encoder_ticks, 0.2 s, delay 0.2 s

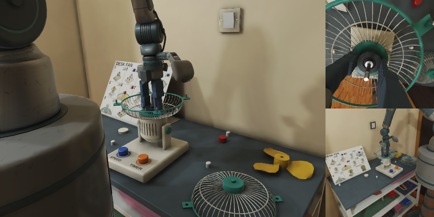R joints -28 44 114 -11 25 -150, 463 212 183, 0 -9 -100, 14 -99 9, 49. Torso joints 411. Base. Camera 12 -460 464, 54 77 -33, 81 -59 -4
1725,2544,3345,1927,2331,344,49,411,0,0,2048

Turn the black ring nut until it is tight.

1724,2544,3347,1975,2347,625,39,411,0,0,2048
